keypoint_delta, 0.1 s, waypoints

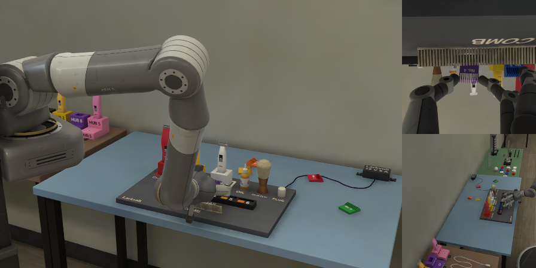R 35 658 1396, 37 33 87, -91 -7 42, 42, tips 0 -34 175, 30 111 167, 0 31 178, -30 111 167. Base. Camera 732, 0 33 94, 100 0 0

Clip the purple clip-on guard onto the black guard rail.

R500503500487501506513503494t500502500m500496499r500500500 B500500500
